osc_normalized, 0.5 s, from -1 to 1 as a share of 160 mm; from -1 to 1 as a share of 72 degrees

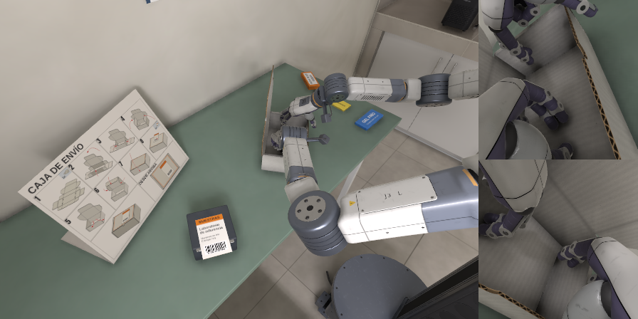R 626 -2 59, 9 -26 -96, 83 55 -7, 96, tips 15 -12 123, 24 106 124, 3 108 126, -10 40 67, -21 39 59. L 579 122 17, 3 -3 -100, -74 67 -4, 23, tips 14 -31 123, 24 -70 125, 6 -69 125, -10 -40 67, -21 -39 59. Base. Camera 185 711 764, 49 -45 -75, -68 -73 0

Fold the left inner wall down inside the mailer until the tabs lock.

[-0.023, -0.008, 0.012, 0.000, -0.004, 0.000, -1.00, 0.000, 0.000, 0.000, 0.000, 0.000, 0.000, 0.014, -0.005, -0.007, 0.000, 0.000, 0.000, 0.000, 0.000, 0.000, 0.000, 0.000, 0.000, 0.000, 0.000, 0.000, 0.44, 0.004, 0.052, 0.010, 0.000, 0.000, 0.000, 0.000, 0.000, 0.000, 0.000, 0.000, 0.000, 0.000, 0.000, 0.000, 0.001, 0.000, -0.001]
